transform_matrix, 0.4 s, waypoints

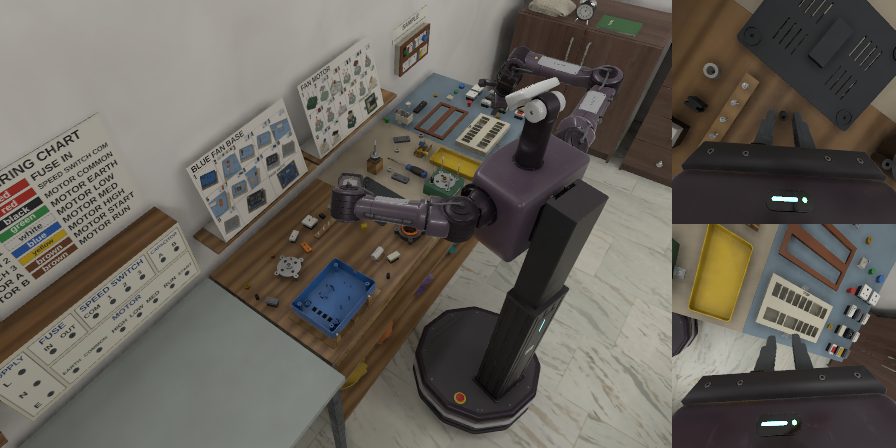R 514 -472 237, 30 -16 -94, 66 -68 32, 22. L 564 199 36, 24 -24 -94, -70 -71 0, 25. Base. Camera -448 941 1440, 55 -35 -76, -59 -80 -6
right matrix: 0.690 0.660 0.298 0.514 0.717 -0.678 -0.159 -0.472 0.097 0.324 -0.941 0.237; gripper: 0.022
left matrix: 0.672 -0.701 0.240 0.564 -0.659 -0.713 -0.240 0.199 0.339 0.003 -0.941 0.036; gripper: 0.025
base: 0.000 0.000 0.000

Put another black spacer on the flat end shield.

right matrix: 0.690 0.659 0.299 0.513 0.717 -0.679 -0.159 -0.472 0.098 0.324 -0.941 0.237
left matrix: 0.669 -0.701 0.249 0.564 -0.657 -0.714 -0.244 0.201 0.348 0.000 -0.937 0.024
